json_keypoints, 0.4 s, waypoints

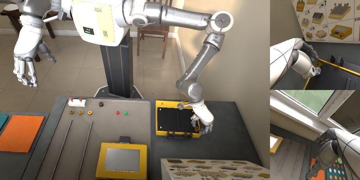R 562 38 442, 0 0 -100, 100 0 0, 104, tips 9 -10 133, 25 112 135, 7 113 135, -11 113 131. L 399 657 76, 1 0 -100, -43 -90 0, 25, tips 15 -30 134, 25 -71 135, 7 -71 135, -11 -44 67. Base. Camera 857 467 836, -61 -20 -77, -30 95 0
{"right": {"points": [562.2, 38.0, 562.1, 500.1, 37.8, 442.2, 623.8, 37.7, 441.9], "thumb": [8.8, -10.0, 133.1], "index": [24.9, 112.2, 134.9], "middle": [6.5, 112.7, 135.3], "ring": [-11.4, 113.1, 131.4]}, "left": {"points": [398.1, 657.6, 196.2, 389.7, 637.1, 76.1, 409.2, 677.8, 76.3], "thumb": [15.1, -29.7, 134.0], "index": [25.4, -71.4, 135.0], "middle": [6.7, -70.8, 135.1], "ring": [-10.6, -43.8, 67.3]}, "base": [0.0, 0.0, 0.000]}

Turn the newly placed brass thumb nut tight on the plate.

{"right": {"points": [561.7, 38.1, 562.2, 499.6, 37.9, 442.3, 623.3, 37.9, 442.1]}, "left": {"points": [399.8, 654.9, 190.5, 408.4, 635.0, 70.5, 390.6, 675.2, 70.6], "thumb": [15.1, -31.7, 134.0], "index": [25.6, -70.9, 135.0], "middle": [6.7, -69.9, 135.1], "ring": [-10.6, -43.6, 71.1]}, "base": [0.0, 0.1, 0.000]}
